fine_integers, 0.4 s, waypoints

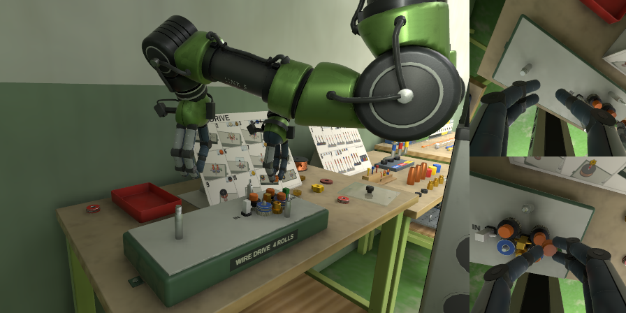R 300 -34 133, 0 -3 -100, 14 -99 3, 11, tips 0 -14 145, 12 15 146, -12 13 146. L 349 206 193, 0 0 -100, 28 -96 0, 22, tips 0 20 146, 12 -19 146, -12 -20 147. Base. Camera -65 609 360, 59 -77 -24, -79 -62 3
29985,-3360,13262,31087,2109,-16,1080,0,-1396,14453,1152,1509,14606,-1152,1280,14624,34897,20591,19342,-31071,-4449,10,2222,0,1997,14561,1152,-1912,14632,-1151,-1959,14688,0,0,0

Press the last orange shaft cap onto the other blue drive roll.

27595,4765,11631,30332,4701,227,0,0,374,13667,1151,-31,13964,-1152,-143,14033,34933,20634,19318,-31077,-4450,12,2175,0,1990,14565,1152,-1875,14674,-1152,-1951,14693,-5,-1,-1
